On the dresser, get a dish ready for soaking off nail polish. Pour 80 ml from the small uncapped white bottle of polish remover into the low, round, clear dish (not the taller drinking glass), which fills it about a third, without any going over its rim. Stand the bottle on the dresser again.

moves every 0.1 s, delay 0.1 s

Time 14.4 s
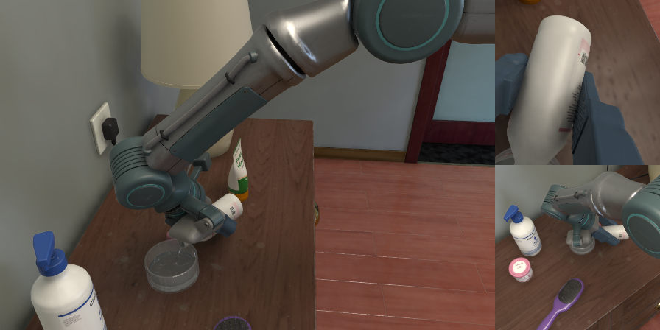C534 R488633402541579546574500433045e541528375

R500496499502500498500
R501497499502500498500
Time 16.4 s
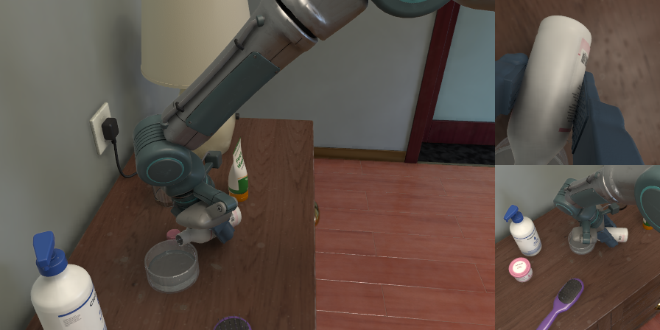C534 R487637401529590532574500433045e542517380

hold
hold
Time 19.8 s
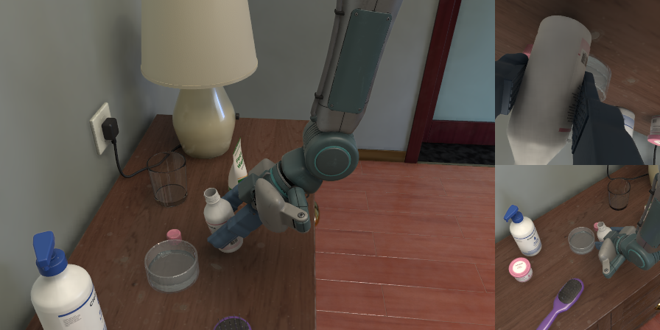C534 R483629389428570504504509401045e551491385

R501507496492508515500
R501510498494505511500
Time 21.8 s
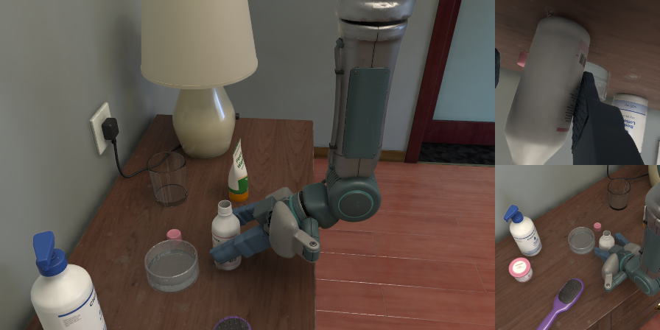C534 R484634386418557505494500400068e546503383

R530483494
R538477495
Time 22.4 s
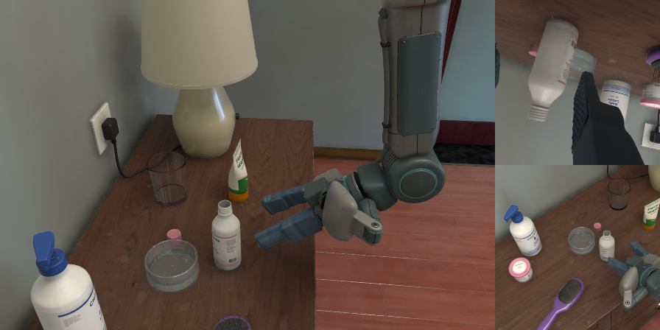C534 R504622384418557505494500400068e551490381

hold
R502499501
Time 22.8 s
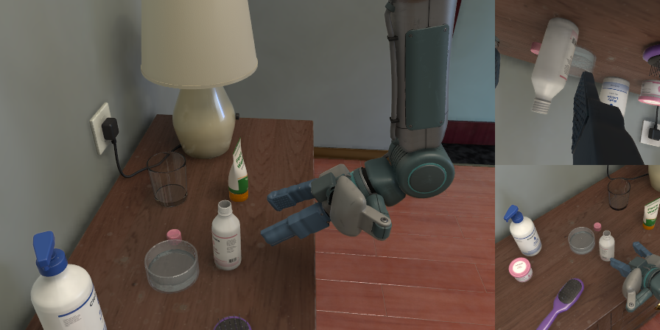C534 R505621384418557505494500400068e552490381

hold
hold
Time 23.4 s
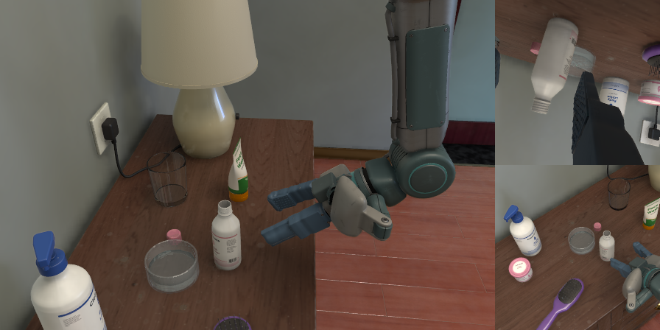C534 R505621384418557505494500400068e552490381

hold
hold
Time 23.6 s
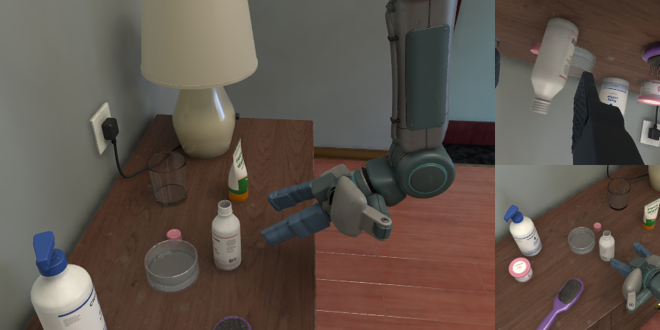C534 R505621384418557505494500400068e552490381

hold
hold
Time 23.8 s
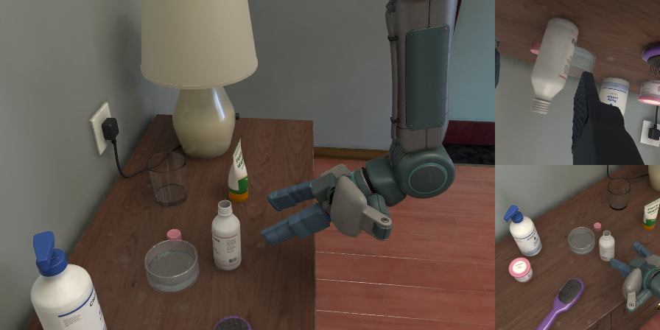C534 R505621384418557505494500400068e552490381

hold
hold
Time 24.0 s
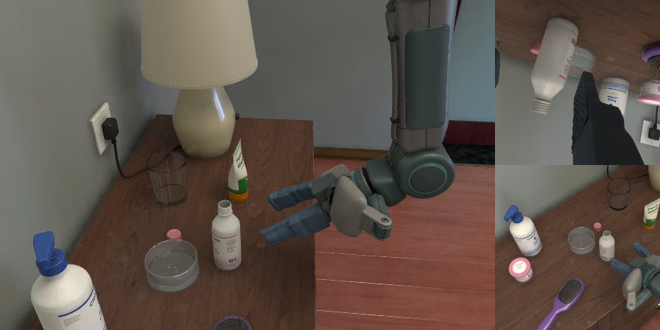C534 R505621384418557505494500400068e552490381

hold
hold
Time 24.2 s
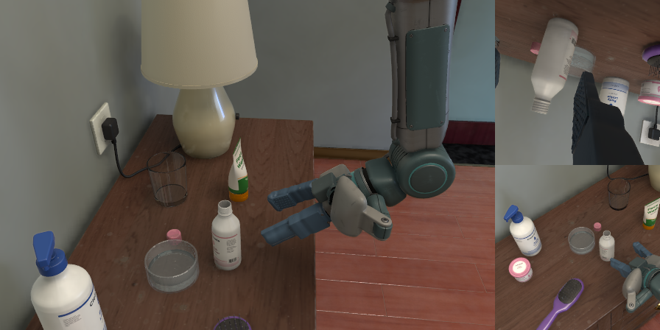C534 R505621384418557505494500400068e552490381

hold
hold
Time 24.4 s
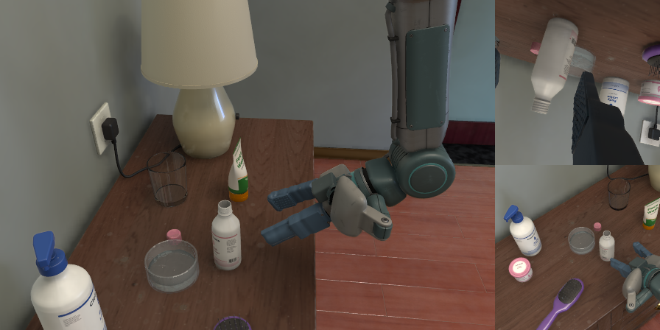C534 R505621384418557505494500400068e552490381

hold
hold
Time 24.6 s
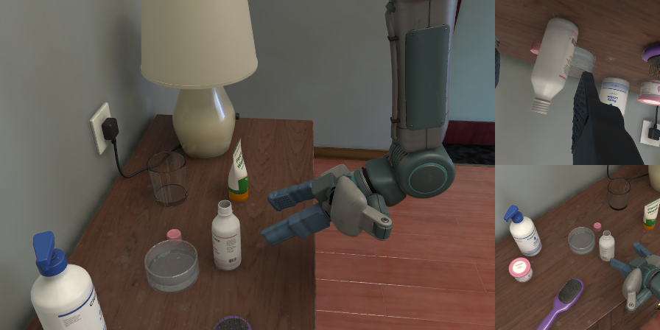C534 R505621384418557505494500400068e552490381

hold
hold
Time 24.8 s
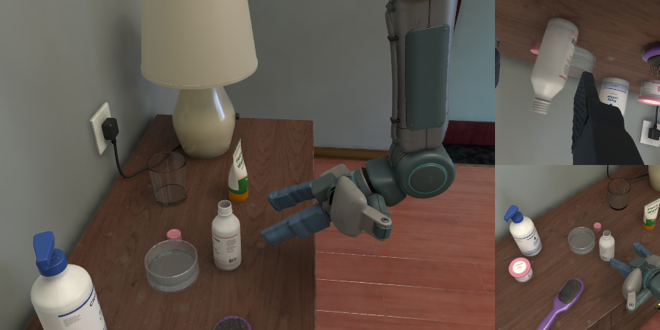C534 R505621384418557505494500400068e552490381

hold
hold
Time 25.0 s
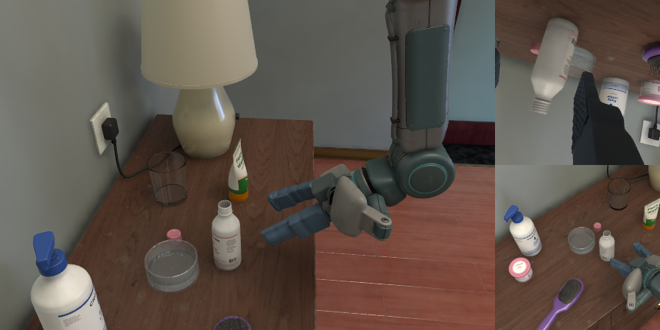C534 R505621384418557505494500400068e552490381

hold
hold
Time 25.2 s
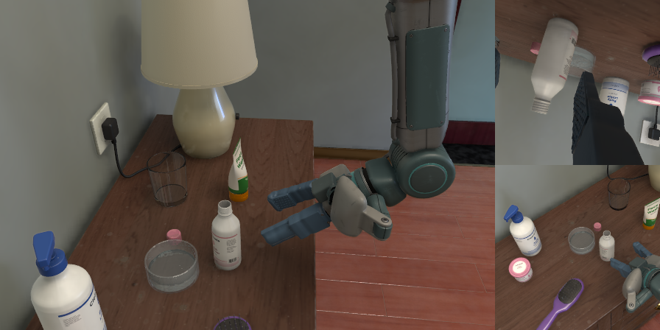C534 R505621384418557505494500400068e552490381

hold
hold
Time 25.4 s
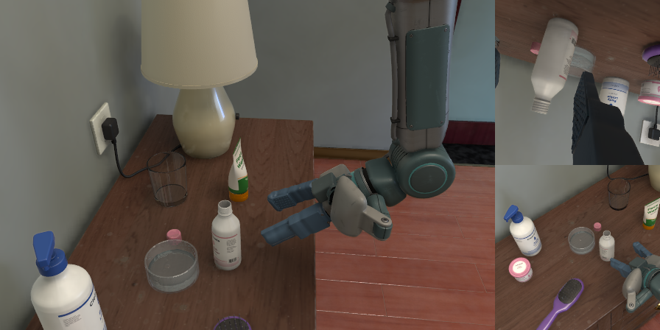C534 R505621384418557505494500400068e552490381

done
